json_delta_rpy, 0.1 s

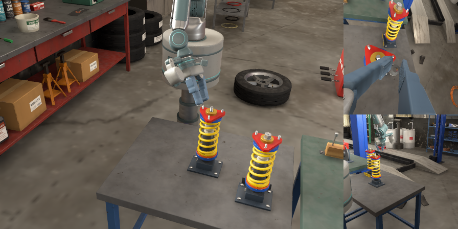R 605 316 356, 28 55 -78, 95 -27 15, 20. Base. Camera 1631 728 972, -76 -39 -53, -48 88 3

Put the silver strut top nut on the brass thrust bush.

{"arm": {"position": {"x": -12.5, "y": 11.7, "z": 0.7}, "grip": 0.12}}
